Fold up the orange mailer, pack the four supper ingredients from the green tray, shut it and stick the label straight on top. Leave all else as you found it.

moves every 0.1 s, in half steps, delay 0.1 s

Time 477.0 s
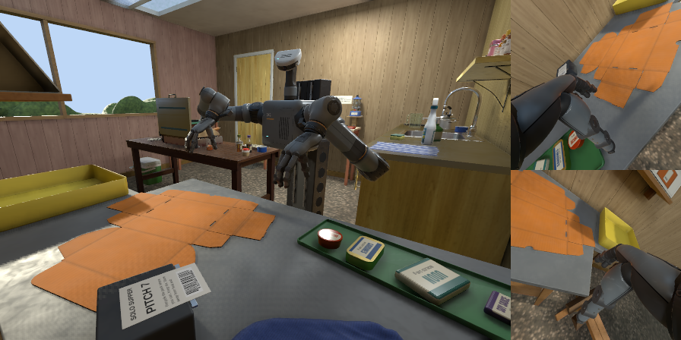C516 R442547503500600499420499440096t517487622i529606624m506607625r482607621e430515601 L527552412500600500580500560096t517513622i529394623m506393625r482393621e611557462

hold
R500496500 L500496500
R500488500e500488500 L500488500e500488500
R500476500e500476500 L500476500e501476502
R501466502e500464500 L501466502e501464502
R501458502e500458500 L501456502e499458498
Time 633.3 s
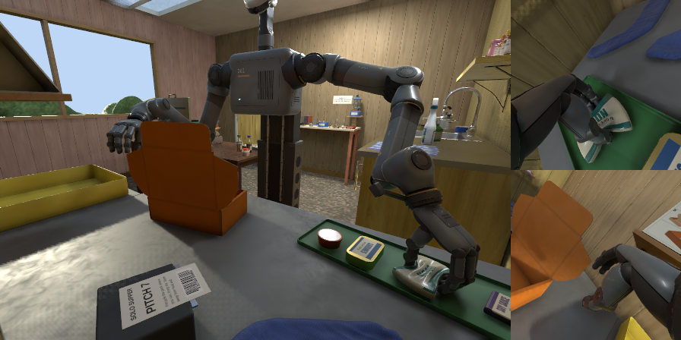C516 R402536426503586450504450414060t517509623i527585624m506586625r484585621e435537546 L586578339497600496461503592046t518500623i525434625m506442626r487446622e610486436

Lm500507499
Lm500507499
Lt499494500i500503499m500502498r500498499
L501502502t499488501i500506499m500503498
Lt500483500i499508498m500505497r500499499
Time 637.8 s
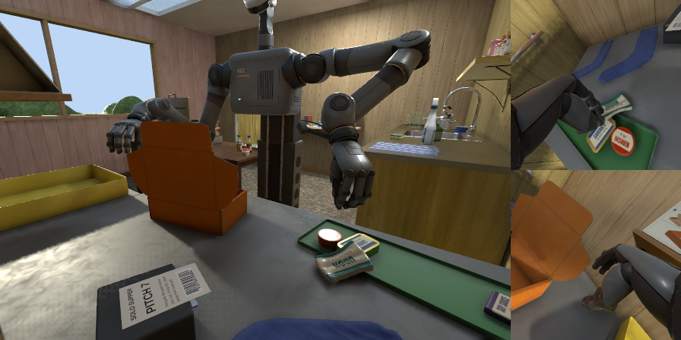C516 R402536426503586450504450414060t517509623i527585624m506586625r484585621e435537546 L548551365496600497481502598001t517468623i524451624m506451624r487450621e613462436

L500500500t500495500i500495501m500493501r499494500
L497502492500498497500t500502500i501488501m500488501r499492500
L493508483501496492500t500510500i502483501m500484500r499489500
L490514475503496490500t500516500i502483500m500484500r499486500
L488518472504496488500t500518500i502482500m500482500r499484500
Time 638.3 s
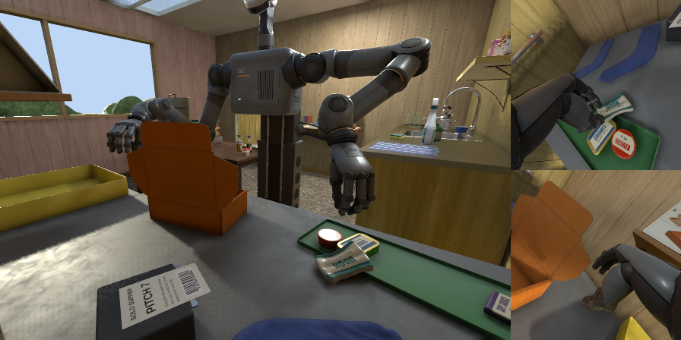C516 R402536427503586450504450414060t517509623i527585624m506586625r484585621e435537546 L547552362499600498480502598018t517470624i525436625m506436625r486440621e612467436

L489518471504494488500t500518500i502482500m500483500r498482500
L488518472504494488500t500517500i502483500m500483500r498480500
L486518473504494488500
L486518473502496489500r499491500
L489518474502496489500
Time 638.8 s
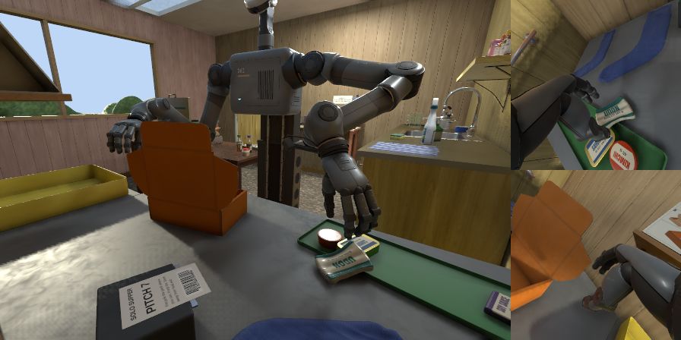C516 R402536426503586450504450414060t517509623i527585624m506586625r484585621e435537546 L544557355510599502475501597066t517494624i527412625m506412625r484413621e606483430

L491520477502496489500
L493520483501496492500
L495522489501496494500
L497522492
L498522497500500497500
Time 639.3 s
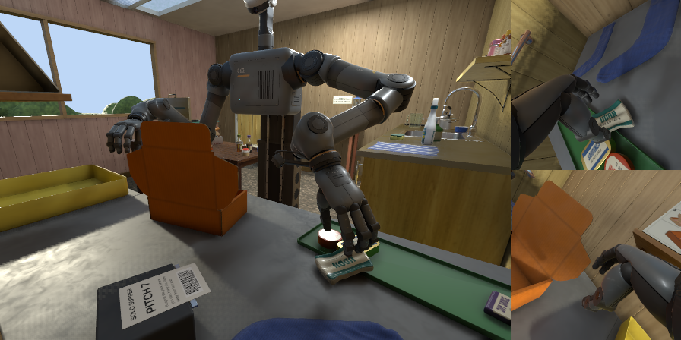C516 R402536426503586450504450414060t517509623i527585624m506586625r484585621e435537546 L543563350518598505471501596068t517496624i527411625m506411625r484411621e598492425

L498520497
L499520498500500500500
L500520500
L501520502
L501520502
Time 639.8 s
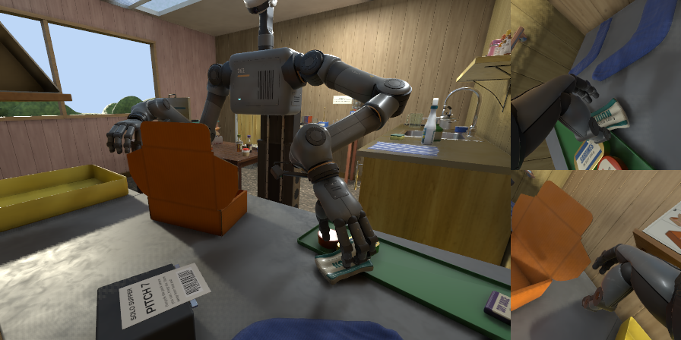C516 R402536426503586450504450414060t517509623i527585624m506586625r484585621e435537546 L543569349519598505471501596068t517496624i527411625m506411625r484411621e596495425

L500520500
L500520500
L498520501
L498520501
L500518500
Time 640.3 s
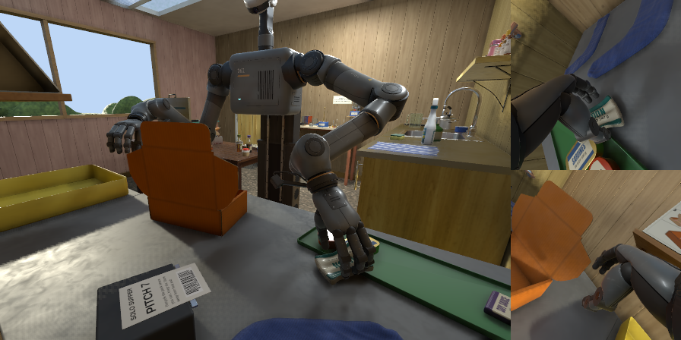C516 R402536426503586450504450414060t517509623i527585624m506586625r484585621e435537546 L542575350519598505471501596068t517496624i527411625m506411625r484411621e594499426

L500512500
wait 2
Lt500499500m500501500r500501500
Lt500495500i500504500m500505500r500505500
hold
Lt500495500i500504500m500505500r500505500
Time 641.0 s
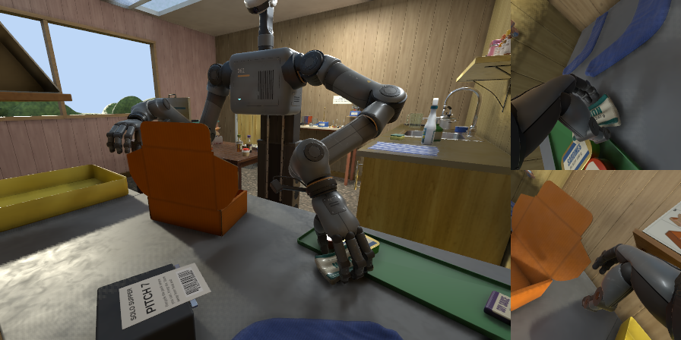C516 R402536426503586450504450414060t517509623i527585624m506586625r484585621e435537546 L542576350519598505471501596066t517494624i527412625m506413625r484412621e594500426

Lt500496500i500504500m500505500r500505500
Lt500496500i500504500m500505500r500505500
Lt500496500i500504500m500505500r500505500
Lt500496500i500504500m500506500r500505500
Lt500496500i500505500m500506500r500505500
